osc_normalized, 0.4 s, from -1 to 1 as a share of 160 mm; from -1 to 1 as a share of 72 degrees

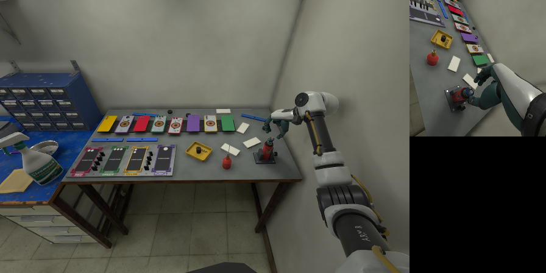R 567 -438 174, 3 2 -100, 89 46 3, 35, tips 15 21 125, 23 71 125, 7 71 125, -10 40 66, -21 39 60. Base. Head -13 42. Camera 84 -24 682, 71 -16 -69, -22 -98 0

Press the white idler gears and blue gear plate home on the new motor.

[0.003, 0.001, -0.023, -0.001, -0.006, 0.007, 0.55, 0.001, 0.036, 0.000, 0.000, -0.033, 0.000, 0.000, -0.040, 0.000, 0.000, 0.000, 0.000, 0.000, 0.000, 0.000, 0.000, 0.000, 0.000, 0.000, 0.000]
